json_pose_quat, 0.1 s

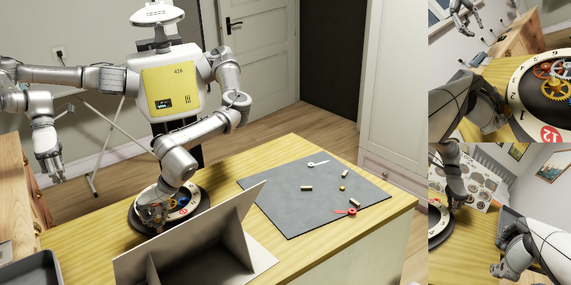R 522 -418 209, 0 1 -100, 100 0 0, 38, tips 14 23 134, 26 78 135, 7 78 136, -11 43 71. L 677 -166 58, 2 0 -100, 30 95 0, 7, tips 16 -35 134, 26 -67 136, 6 -50 132, -11 -45 63. Base. Camera 1544 -125 762, -86 17 -48, 25 96 -11
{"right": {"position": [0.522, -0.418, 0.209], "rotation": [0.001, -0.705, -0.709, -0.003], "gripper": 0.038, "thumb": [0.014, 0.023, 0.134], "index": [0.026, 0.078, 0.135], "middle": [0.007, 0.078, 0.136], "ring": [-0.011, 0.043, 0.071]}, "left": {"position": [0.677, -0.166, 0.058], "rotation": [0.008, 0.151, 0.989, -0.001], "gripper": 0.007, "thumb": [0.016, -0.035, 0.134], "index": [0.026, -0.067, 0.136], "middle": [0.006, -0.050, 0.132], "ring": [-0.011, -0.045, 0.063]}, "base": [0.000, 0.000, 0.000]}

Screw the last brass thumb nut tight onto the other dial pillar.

{"right": {"rotation": [0.000, -0.706, -0.708, -0.003], "middle": [0.007, 0.079, 0.136], "ring": [-0.011, 0.043, 0.070]}, "left": {"position": [0.678, -0.166, 0.058], "rotation": [0.007, 0.151, 0.989, 0.000], "gripper": 0.000, "thumb": [0.018, -0.065, 0.122], "index": [0.022, -0.041, 0.126], "middle": [0.006, -0.050, 0.133]}}
